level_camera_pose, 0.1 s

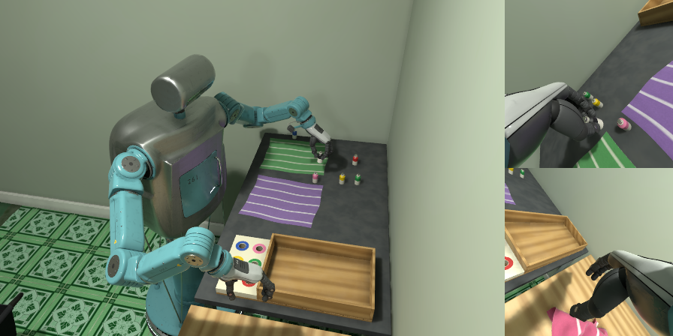R -40 862 661, 0 100 0, 100 0 6, 65, tips 15 7 125, 21 87 125, 4 87 125. L 242 957 1414, 0 100 1, -92 -1 39, 14, tips 15 -33 124, 21 -60 125, 4 -64 125. Base. Camera 1072, -2 58 81, 100 4 0
R490715415500600500600500506065t500500500i500500500m500500500 L561739603500600501408499539014t500500500i500500500m500500500 B500500500

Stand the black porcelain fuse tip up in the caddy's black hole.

Ri500501500m500501500 L559739589500600499412500547000t500490497i499506498m500506498
